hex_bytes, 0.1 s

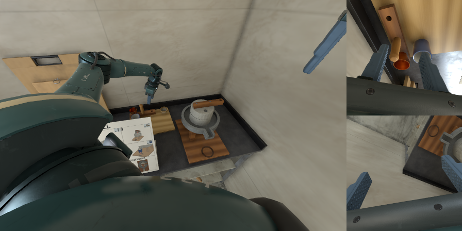R 294 83 171, 0 100 0, -77 0 63, 110. L -152 470 619, -27 96 6, -21 0 -98, 49. Base. Head 39 45. Camera 654, 0 71 71, 100 0 0

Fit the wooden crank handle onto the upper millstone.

80080080080080080000075E7EB8C08207B88218E6800800800800800
